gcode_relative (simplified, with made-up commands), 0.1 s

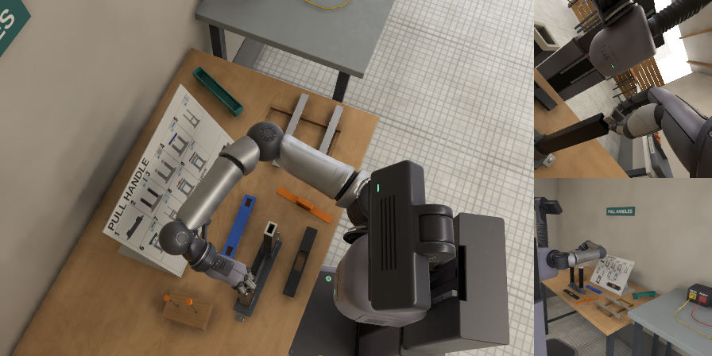R 333 39 238, -28 24 -93, -92 20 34, 16, tips 12 25 105, 19 54 107, 4 55 106, -9 34 56. Base. Camera 268 224 1349, 4 -37 -93, -99 -14 1

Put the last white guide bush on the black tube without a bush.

G91 G1 X0.9 Y-0.8 Z-1.5 A0.0 B0.0 C0.0 S2.0
